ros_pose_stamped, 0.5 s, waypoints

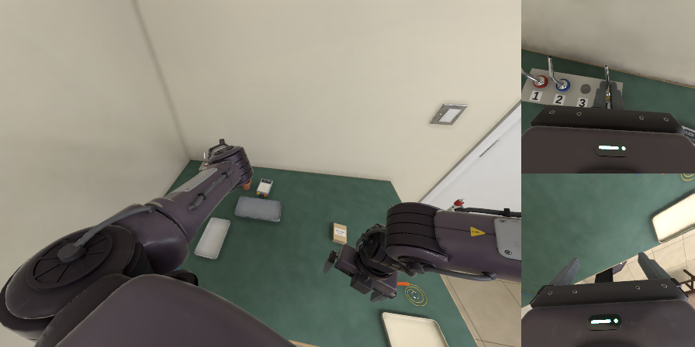R 368 -72 190, 0 0 -100, 0 -100 0, 110. L 663 610 85, 59 38 -71, 54 -84 0, 7. Base. Head 33 43. Camera 126 47 711, 61 40 -68, 55 -84 0
right_pose: {position: {x: 0.3683, y: -0.0725, z: 0.1904}, orientation: {x: 1.000, y: 0.000, z: -0.001, w: 0.001}}
right_gripper: {position: 0.1100}
left_pose: {position: {x: 0.6625, y: 0.6104, z: 0.0848}, orientation: {x: -0.887, y: -0.260, z: -0.365, w: 0.109}}
left_gripper: {position: 0.0071}
base: {forward: 0.0000, left: 0.0000, turn_left: 0.000}
head: {pan: 0.578, tilt: 0.750}

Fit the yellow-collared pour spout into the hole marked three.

right_pose: {position: {x: 0.3683, y: -0.0726, z: 0.1904}, orientation: {x: 1.000, y: 0.000, z: -0.001, w: 0.000}}
left_pose: {position: {x: 0.6626, y: 0.6107, z: 0.1003}, orientation: {x: -0.887, y: -0.261, z: -0.367, w: 0.105}}
left_gripper: {position: 0.0000}
base: {forward: -0.0002, left: -0.0003, turn_left: 0.000}
head: {pan: 0.579, tilt: 0.753}
